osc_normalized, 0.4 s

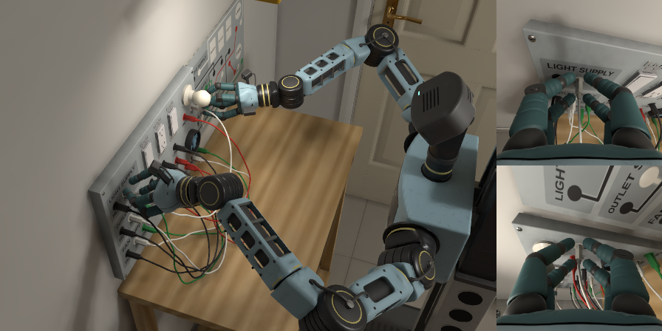R 643 -55 260, 91 41 -11, 0 -26 -97, 10, tips 19 -14 131, 19 13 131, -19 13 131, -19 -14 131. L 646 315 304, 90 -7 -43, 0 -98 17, 11, tips 19 14 131, 19 -13 131, -19 -13 131, -19 13 131. Base. Camera 169 964 1169, 23 -66 -71, -94 -34 0

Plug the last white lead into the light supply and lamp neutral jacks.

[-0.408, -0.041, 0.149, 0.000, 0.000, 0.000, 0.73, 0.000, 0.000, 0.000, 0.000, 0.000, 0.000, 0.000, 0.004, -0.001, 0.000, -0.003, -0.001, -0.395, 0.012, 0.045, -0.033, 0.091, -0.026, 0.71, 0.000, 0.000, 0.000, 0.000, 0.000, 0.000, 0.000, -0.001, -0.003, 0.000, 0.000, -0.001, -0.003, 0.000, 0.001]
